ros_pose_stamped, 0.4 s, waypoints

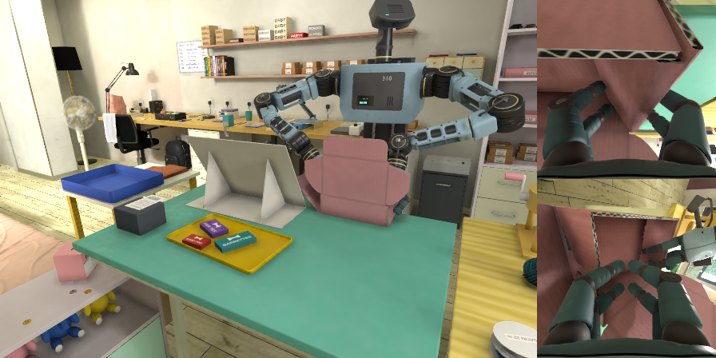R 408 -42 82, 9 76 -65, -8 65 75, 3, tips 18 -10 131, 19 10 131, -19 10 131, -19 -11 131. L 434 135 43, 52 -1 -86, 2 100 0, 49, tips 19 31 130, 19 -35 131, -19 -28 130, -19 28 130. Base. Camera 1484 315 493, -81 -49 -32, -51 86 -3
right_pose: {position: {x: 0.4081, y: -0.0419, z: 0.0824}, orientation: {x: -0.018, y: 0.907, z: 0.416, w: 0.059}}
right_gripper: {position: 0.0032}
right_thumb: {thumb_x: 0.0182, thumb_y: -0.0097, thumb_z: 0.1314}
right_index: {index_x: 0.0186, index_y: 0.0097, index_z: 0.1314}
right_middle: {middle_x: -0.0186, middle_y: 0.0098, middle_z: 0.1312}
right_ring: {ring_x: -0.0186, ring_y: -0.0107, ring_z: 0.1311}
left_pose: {position: {x: 0.4341, y: 0.1347, z: 0.0434}, orientation: {x: 0.008, y: 0.963, z: -0.005, w: 0.268}}
left_gripper: {position: 0.0493}
left_thumb: {thumb_x: 0.0185, thumb_y: 0.0309, thumb_z: 0.1301}
left_index: {index_x: 0.0186, index_y: -0.0346, index_z: 0.1310}
left_middle: {middle_x: -0.0186, middle_y: -0.0285, middle_z: 0.1303}
left_ring: {ring_x: -0.0186, ring_y: 0.0284, ring_z: 0.1303}
base: {forward: 0.0000, left: 0.0000, turn_left: 0.000}

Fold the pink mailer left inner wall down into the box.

right_pose: {position: {x: 0.4050, y: -0.0408, z: 0.0746}, orientation: {x: -0.015, y: 0.904, z: 0.423, w: 0.058}}
right_gripper: {position: 0.0135}
right_thumb: {thumb_x: 0.0193, thumb_y: -0.0196, thumb_z: 0.1342}
right_index: {index_x: 0.0186, index_y: 0.0090, index_z: 0.1312}
right_middle: {middle_x: -0.0186, middle_y: 0.0094, middle_z: 0.1311}
right_ring: {ring_x: -0.0186, ring_y: -0.0157, ring_z: 0.1330}
left_pose: {position: {x: 0.4348, y: 0.1401, z: 0.0319}, orientation: {x: 0.008, y: 0.961, z: -0.004, w: 0.277}}
left_gripper: {position: 0.0308}
left_thumb: {thumb_x: 0.0185, thumb_y: 0.0218, thumb_z: 0.1295}
left_index: {index_x: 0.0186, index_y: -0.0239, index_z: 0.1294}
left_middle: {middle_x: -0.0186, middle_y: -0.0187, middle_z: 0.1289}
left_ring: {ring_x: -0.0186, ring_y: 0.0186, ring_z: 0.1289}
base: {forward: -0.0003, left: -0.0007, turn_left: 0.000}
